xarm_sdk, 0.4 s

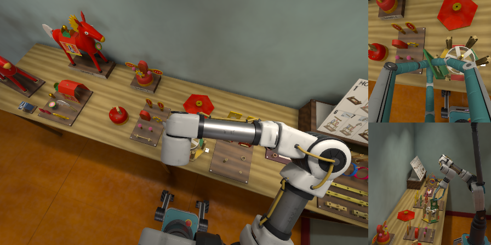R 492 122 255, 48 22 -85, -45 -77 -45, 0, tips 0 -4 199, 8 5 199, -4 3 199. Base. Camera 246 10 935, 40 10 -91, 23 -97 0
arm.set_servo_cartesian([492.2, 121.5, 254.9, -152.0, -16.1, -38.3])
arm.set_gripper_position(0)
arm.move_thumb(0.0, -3.5, 198.5)
arm.move_index(8.3, 5.1, 198.6)
arm.move_middle(-4.0, 3.1, 198.8)
base.move(0.0, 0.0, 0.0)

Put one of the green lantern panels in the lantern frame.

arm.set_servo_cartesian([495.9, 121.7, 244.1, -152.1, -16.2, -38.3])
arm.set_gripper_position(86)
arm.move_thumb(0.0, 12.8, 191.9)
arm.move_index(-12.4, -7.1, 188.7)
arm.move_middle(15.5, -8.7, 188.9)
